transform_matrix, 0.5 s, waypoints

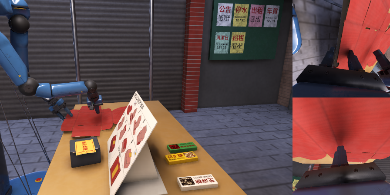R 549 24 49, 13 50 -86, -99 1 -14, 0. L 352 38 14, 57 0 -82, 82 -1 57, 44. Base. Camera 607 -1351 502, 19 95 -26, 98 -19 1
right matrix: 0.066 -0.990 0.128 0.549 -0.868 0.007 0.497 0.024 -0.492 -0.144 -0.858 0.049; gripper: 0.000
left matrix: 0.006 0.820 0.572 0.352 1.000 -0.008 0.000 0.038 0.005 0.572 -0.820 0.014; gripper: 0.044
base: 0.000 0.000 0.000

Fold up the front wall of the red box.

right matrix: 0.064 -0.990 0.124 0.517 -0.867 0.006 0.498 0.024 -0.494 -0.139 -0.858 0.013
left matrix: 0.006 0.822 0.570 0.352 1.000 -0.007 -0.001 0.038 0.003 0.570 -0.822 0.008
